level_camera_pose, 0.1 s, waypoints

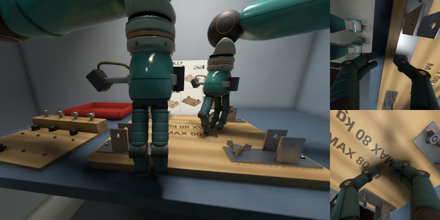R 134 122 292, -1 100 1, 77 0 64, 33, tips 0 -26 145, 12 25 147, -12 24 146. L -16 114 156, 1 100 1, 2 -1 100, 35, tips 0 27 146, 12 -24 146, -12 -24 146. Base. Camera 157, 0 25 97, 100 0 0
R534531323499600501577500564033t500500500i500500500m500500500 L496529289501600501502499600035t500500500i500500500m500500500 B500500500

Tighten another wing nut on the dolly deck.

R534533323500600501577499564039t500496502i500499499m500504502 L493529290500600500500500600031t500495499
